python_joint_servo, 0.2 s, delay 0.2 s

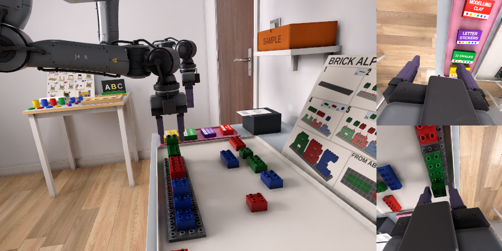R joints -24 7 -21 112 38 -86 67, 262 -190 846, 0 0 -100, -99 -12 0, 44. L joints -15 6 -21 110 3 -94 19, 320 140 881, 0 0 -100, 0 -100 0, 94. Torso joints 586. Base. Camera 323 -821 1062, -2 96 -28, 100 0 -7
right.servo_j([-0.426, 0.115, -0.361, 1.949, 0.659, -1.494, 1.165])
right.gripper.move(0.044)
left.servo_j([-0.259, 0.106, -0.366, 1.924, 0.052, -1.644, 0.329])
left.gripper.move(0.094)
torso.move(0.586)
base.move(0.000, 0.000, 0.000)

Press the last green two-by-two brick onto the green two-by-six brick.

right.servo_j([-0.362, 0.250, -0.462, 2.067, 0.699, -1.650, 1.264])
left.servo_j([-0.258, 0.106, -0.366, 1.923, 0.052, -1.644, 0.328])
